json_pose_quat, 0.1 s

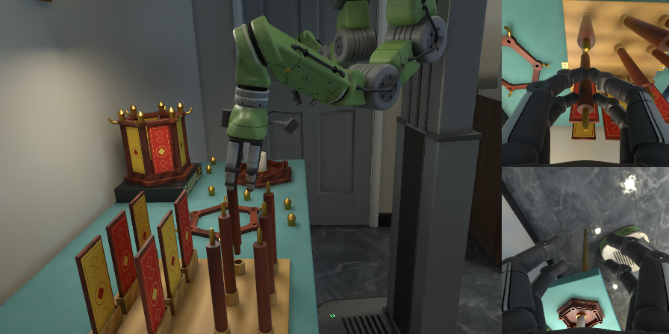R 152 -615 191, 0 0 -100, -90 43 0, 51, tips 18 -33 147, 18 33 147, -18 32 146, -18 -32 146. L 438 387 202, 18 -3 -98, 13 99 0, 0, tips 18 8 146, 18 -5 146, -18 -16 147, -18 17 147. Base. Camera 422 1071 455, 0 -95 -31, -100 2 -6
{"right": {"position": [0.152, -0.615, 0.191], "rotation": [0.001, -0.533, 0.846, -0.001], "gripper": 0.051, "thumb": [0.018, -0.033, 0.147], "index": [0.018, 0.033, 0.147], "middle": [-0.018, 0.032, 0.146], "ring": [-0.018, -0.032, 0.146]}, "left": {"position": [0.438, 0.387, 0.202], "rotation": [0.090, 0.067, 0.994, -0.007], "gripper": 0.000, "thumb": [0.018, 0.008, 0.146], "index": [0.018, -0.005, 0.146], "middle": [-0.018, -0.016, 0.147], "ring": [-0.018, 0.017, 0.147]}, "base": [0.000, 0.000, 0.000]}

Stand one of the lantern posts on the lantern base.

{"right": {"thumb": [0.018, -0.034, 0.147], "ring": [-0.018, -0.033, 0.146]}, "left": {"position": [0.438, 0.385, 0.207], "gripper": 0.001, "thumb": [0.018, 0.005, 0.145], "index": [0.018, -0.003, 0.145], "middle": [-0.018, -0.011, 0.145], "ring": [-0.018, 0.013, 0.145]}}
